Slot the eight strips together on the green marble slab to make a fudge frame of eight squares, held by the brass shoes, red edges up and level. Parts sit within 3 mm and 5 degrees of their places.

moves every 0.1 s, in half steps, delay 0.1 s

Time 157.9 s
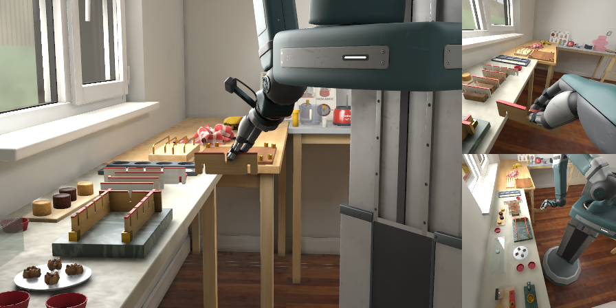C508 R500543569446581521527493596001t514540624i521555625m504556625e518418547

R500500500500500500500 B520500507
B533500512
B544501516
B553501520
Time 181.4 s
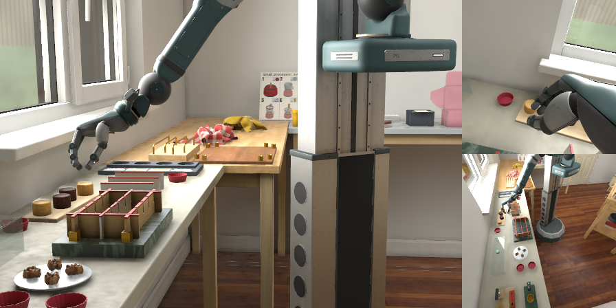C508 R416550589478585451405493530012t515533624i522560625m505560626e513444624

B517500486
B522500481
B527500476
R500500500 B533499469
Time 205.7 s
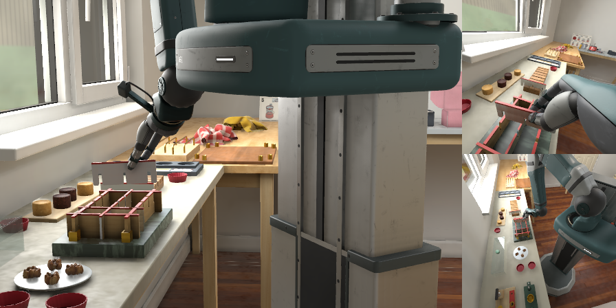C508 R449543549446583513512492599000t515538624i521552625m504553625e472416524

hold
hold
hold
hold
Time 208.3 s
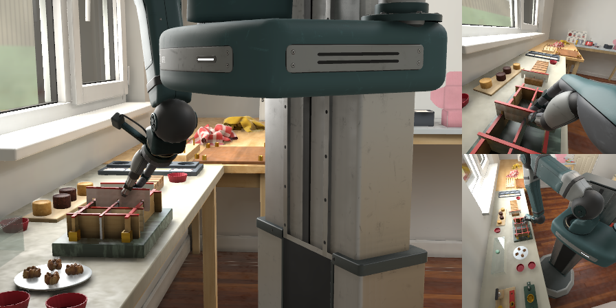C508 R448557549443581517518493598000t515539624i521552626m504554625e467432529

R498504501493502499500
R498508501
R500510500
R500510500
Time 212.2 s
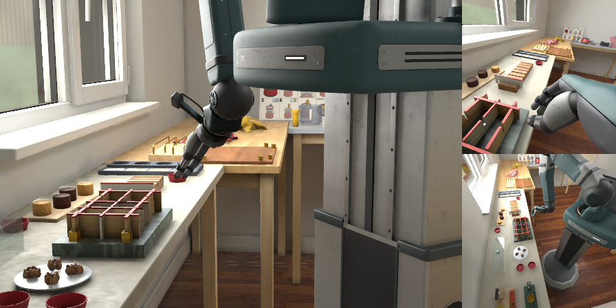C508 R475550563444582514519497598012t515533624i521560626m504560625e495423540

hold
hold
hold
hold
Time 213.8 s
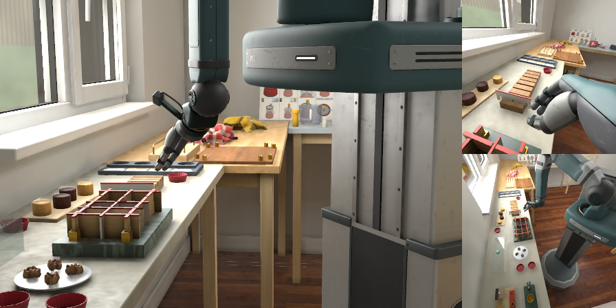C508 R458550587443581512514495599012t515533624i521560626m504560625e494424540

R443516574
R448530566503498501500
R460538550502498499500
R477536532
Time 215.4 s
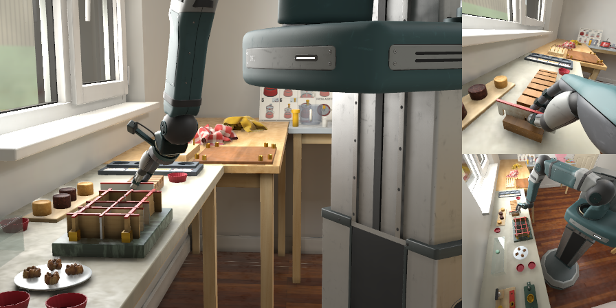C508 R442566608442581512511493599003t515537624i521555626m504555625e489447544

Rt500504498m500499499
Rt501511496i499493497m500499498
Rt502516493i499489495m500497497
Rm500496498
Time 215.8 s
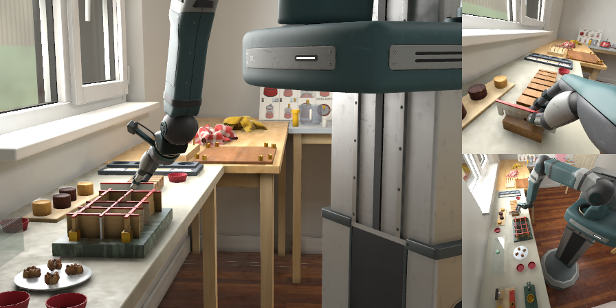C508 R442566608443581512511493599000t515538624i522552626m504554625e489447544

R500494500m500495498
R500478500
R499458498i498490496
R500438496m500496499
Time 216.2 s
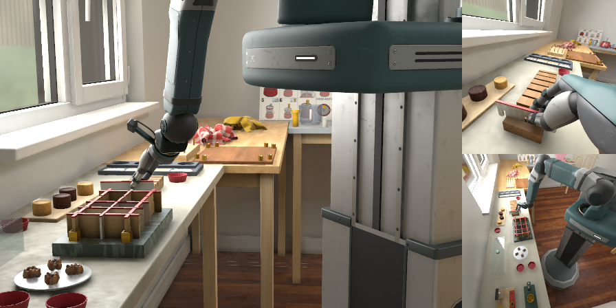C508 R442564609442581512511493599000t515538624i522552625m504553624e489445544

R503422492
R514420477
R527430456
R539456438500500500500
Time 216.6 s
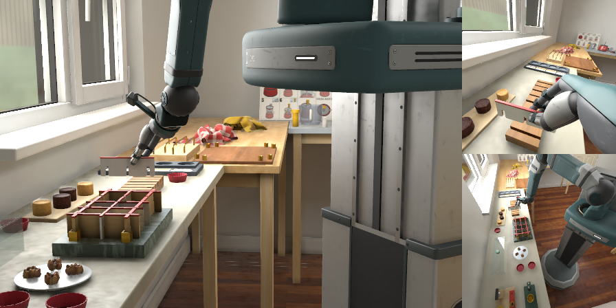C508 R444549606443581512511493599000t515539624i522552625m504553625e491430540

R547482428
R551496422499500498500
R552500419
R551500420500502500500
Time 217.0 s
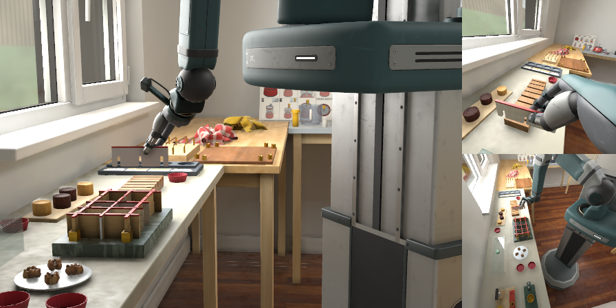C508 R454543591443581513511492599000t515539624i522552625m504553625e494419537

R550502422
R543502432
R533500445499500498500
R520500465
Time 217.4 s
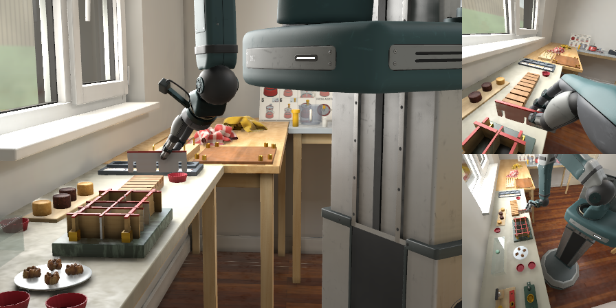C508 R465543575444581514513492599000t515539624i522552625m504553625e496416536

R509500485
R502502495
hold
hold
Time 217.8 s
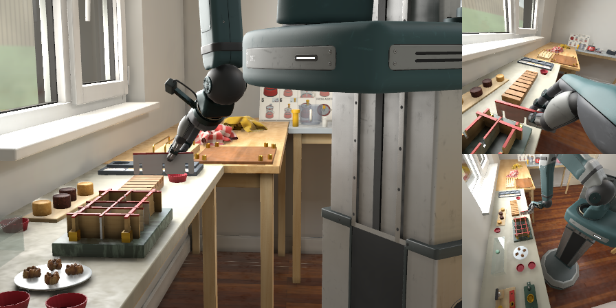C508 R468543570444582514513492599000t515539624i522552625m504553625e496416536

Rm501495497
B501500500
B510500500
B524500500
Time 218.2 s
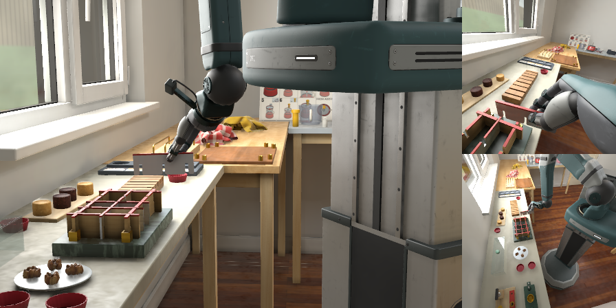C508 R468543570444582513512492599000t515538624i522552625m504553625e496416536

B539500500
B547500500
B547500500
B539500500
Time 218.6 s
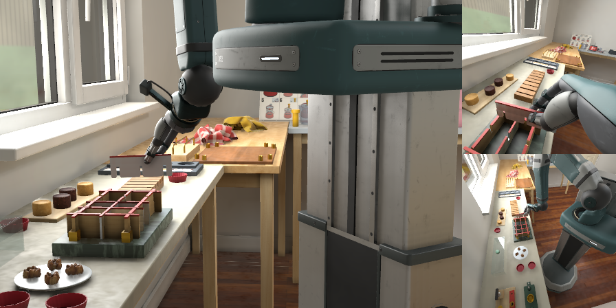C508 R454543563444582513512492599000t515538624i522552625m505553625e482416529

B526500500
hold
hold
hold
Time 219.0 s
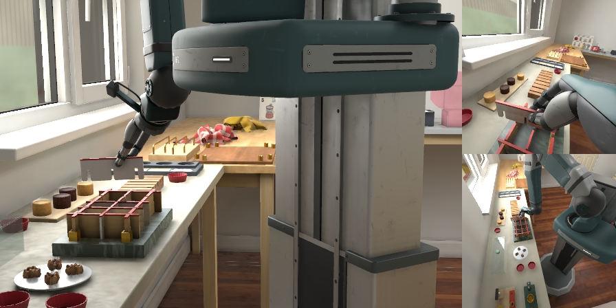C508 R444543557444582514512492599000t515538624i522552625m505553625e472416524

hold
hold
hold
hold
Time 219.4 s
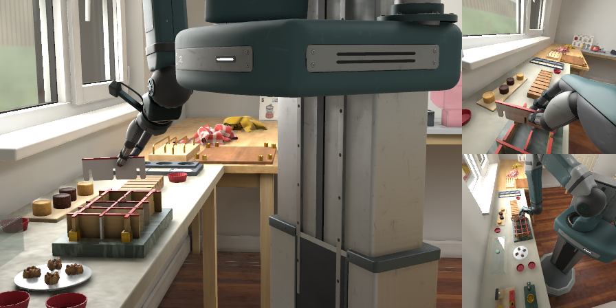C508 R444543558444582513512492599000t515538624i522552625m505553625e472416524

R512516508501504502500
R522534515503508503500
R520546516503508503500
R515550511503506503500
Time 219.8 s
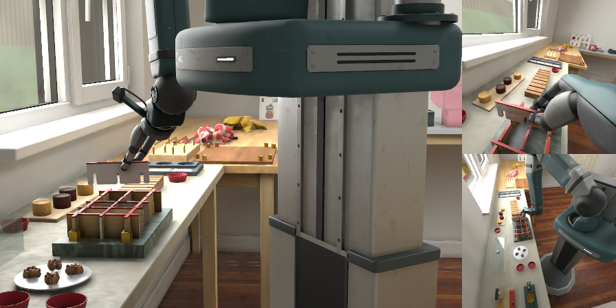C508 R447547559444581516515491598000t515538624i522552625m505553625e473420527

R508542503
R503530501
R500518500
R500508500
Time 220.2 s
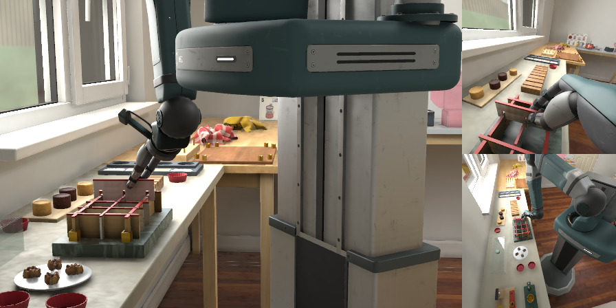C508 R448556561443580518518490598000t515538624i522552625m505553625e472431531

hold
hold
R500500500
R500502500
R499504498
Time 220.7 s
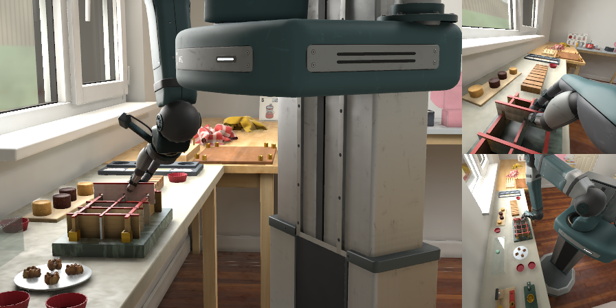C508 R448557561443580518518490598000t515538624i522552625m505553625e472432532

R499508498
R499510498
R500510500
R500510500
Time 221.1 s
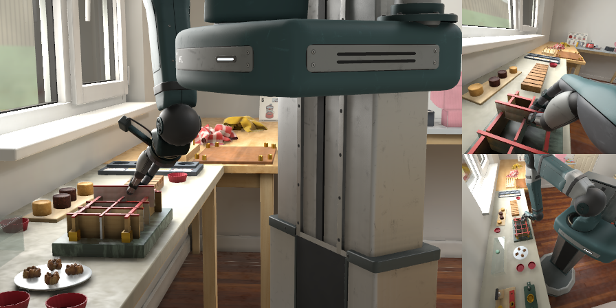C508 R448559561443580518518490598000t515538624i522552625m505553625e472434532

R500510500500500500500
R500510500
R500510500
R500510500
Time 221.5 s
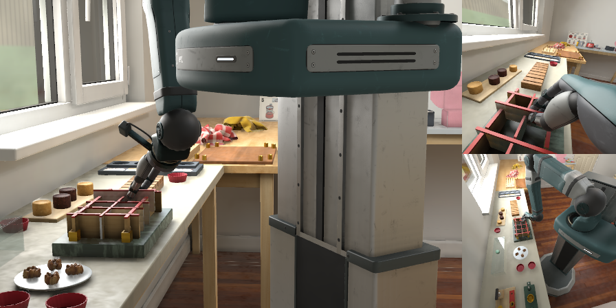C508 R448561561443580518518490598000t515538624i522552625m505553625e472436533

R500510500
R500510500
R500510500
R500508500
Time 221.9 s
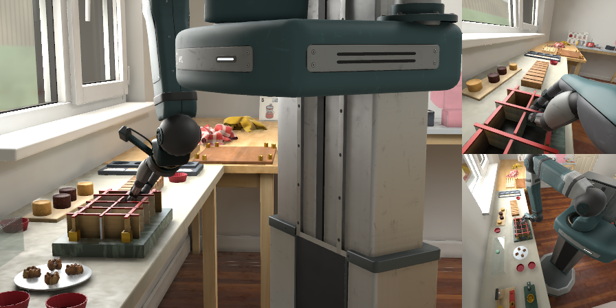C508 R448563561443580518518490598000t515538624i522552625m505553625e471438533

R502504499
hold
hold
R500502500
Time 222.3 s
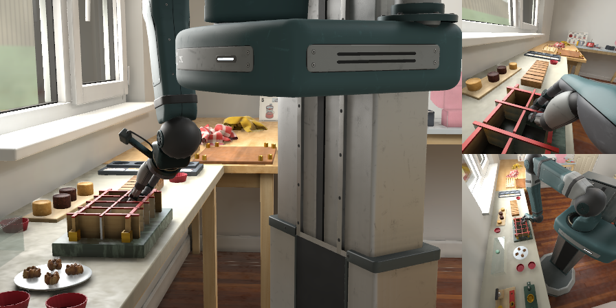C508 R448564561443580518518490598000t516539624i522552625m505553625e471439533

Rt501511497i499492497m500497499
Rt500504499i499497499m500499500
R500500500t500499500i500501500m500501500
Rt500497500i500503500m500503500
R500496500t500496500i500504500m500505500
R500480500m500504500
R501458497t500499500i500505500m500503500
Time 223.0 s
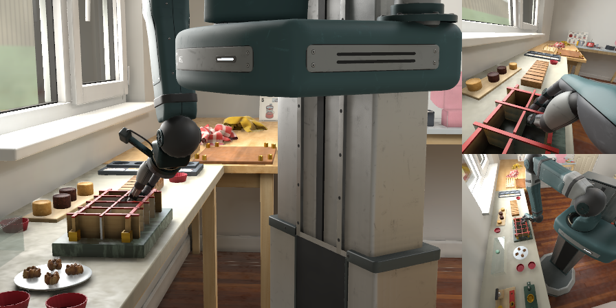C508 R448563561443580518518490598007t515535624i522556626m505557625e471439533

R504436490m500502500
R509418481
R510410478t500499500
R510414476m500501500
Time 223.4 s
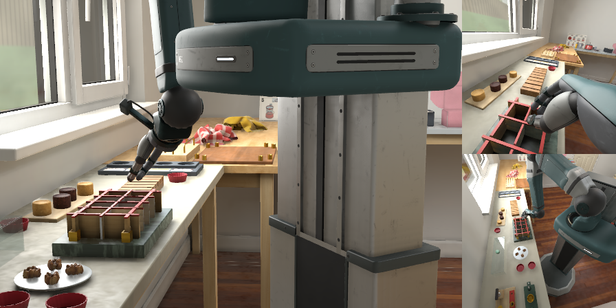C508 R450548558443580518518490598010t515534624i522560626m505559625e473425530

R508430479
R506448484i499500500
R503470492
R501488497
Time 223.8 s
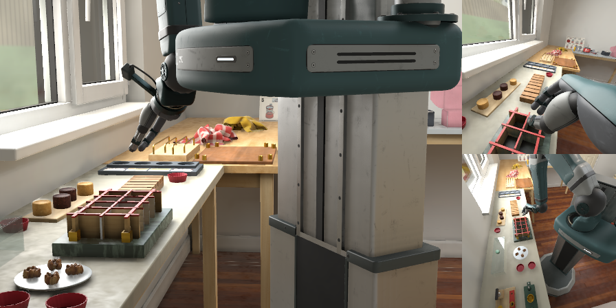C508 R452534554443580518518490598012t515533624i521560626m504560625e477409522

hold
R498500501
hold
hold
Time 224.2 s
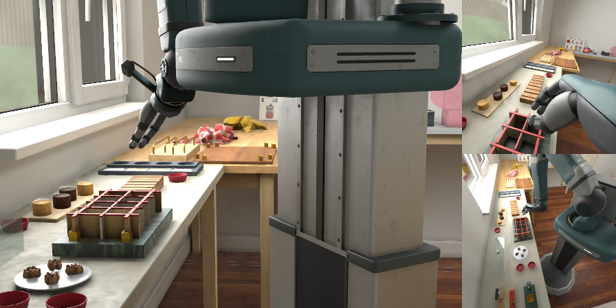C508 R452533554443580518518490598012t515533624i521560626m504560625e477408521

hold
hold
hold
hold
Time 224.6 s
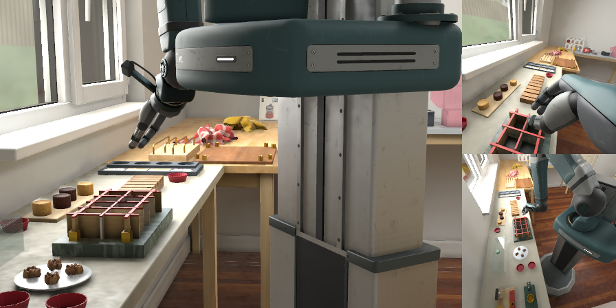C508 R452533554443580518518490598012t515533624i521560626m504560625e477408521

done
